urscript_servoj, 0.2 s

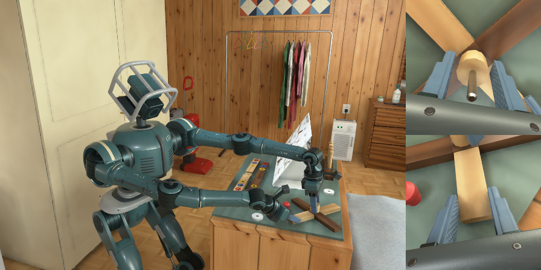R joints 79 -13 -84 33 -76 35 -34, 639 215 871, 36 74 -57, 90 -43 1, 35. L joints 94 12 -103 12 -80 83 11, 684 310 892, 13 6 -99, 19 -98 -3, 44. Torso joints 296. Base. Camera 1059 -789 1544, -62 72 -31, 76 65 -1
servoj([1.3797, -0.2274, -1.4617, 0.5737, -1.3243, 0.6088, -0.5998]) # right
rq_move(174) # right
servoj([1.6394, 0.2125, -1.7999, 0.2077, -1.4024, 1.4572, 0.1837]) # left
rq_move(154) # left
set_torso([0.296])
set_base([0.000, 0.000, 0.0000])

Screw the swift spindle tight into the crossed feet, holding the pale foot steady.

servoj([1.3783, -0.2260, -1.4613, 0.5757, -1.3246, 0.6062, -0.6018]) # right
rq_move(255) # right
servoj([1.6451, 0.2325, -1.8162, 0.2521, -1.3907, 1.4486, 0.6690]) # left
